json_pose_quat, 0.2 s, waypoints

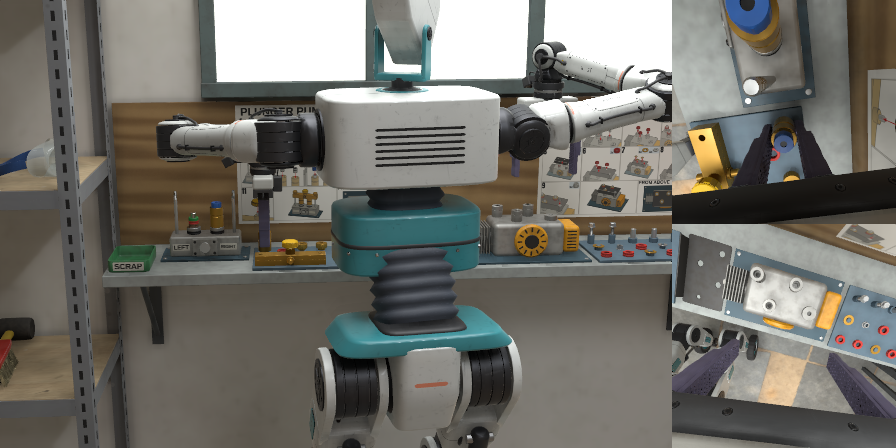R 311 -401 221, 0 0 -100, 0 -100 0, 128. L 519 224 35, 0 0 -100, 99 -13 0, 32. Base. Camera -1679 457 631, 95 -18 -25, -19 -98 -1
{"right": {"position": [0.311, -0.401, 0.221], "rotation": [0.000, 1.000, 0.000, 0.000], "gripper": 0.128}, "left": {"position": [0.519, 0.224, 0.035], "rotation": [0.001, -0.752, -0.659, 0.000], "gripper": 0.032}, "base": [0.000, 0.000, 0.000]}

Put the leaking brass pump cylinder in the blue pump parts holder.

{"right": {"position": [0.311, -0.402, 0.221]}, "left": {"position": [0.519, 0.224, 0.036], "rotation": [0.000, -0.752, -0.659, 0.000], "gripper": 0.043}}
